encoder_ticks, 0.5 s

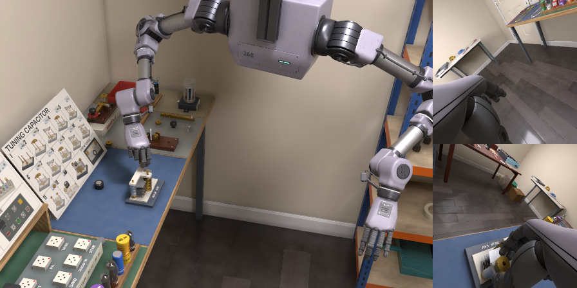R joints -42 60 124 63 -36 -32, 281 -362 105, 0 -1 -100, 63 77 -1, 30, tips 15 24 125, 22 69 125, 5 70 125, -11 40 66, -27 38 59. L joints -46 62 117 12 -31 51, 328 449 126, 0 0 -100, -100 0 0, 96, tips 15 12 123, 26 -105 124, 5 -106 125, -16 -106 122, -40 -102 103. Torso joints 555. Base. Camera 1492 469 1158, -76 -34 -56, -43 90 4
1574,2733,3455,2763,1635,1684,30,15,24,125,22,69,125,5,70,125,-11,40,66,-27,38,59,1528,2752,3384,2189,1691,2628,96,15,12,123,26,-105,124,5,-106,125,-16,-106,122,-40,-102,103,555,0,0,2048

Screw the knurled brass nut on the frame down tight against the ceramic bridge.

1746,2691,3373,3015,1317,1225,21,15,29,124,22,67,125,5,66,125,-11,40,66,-27,38,60,1527,2751,3384,2188,1691,2629,96,15,12,123,26,-105,124,5,-106,125,-16,-106,122,-40,-102,103,555,0,0,2048
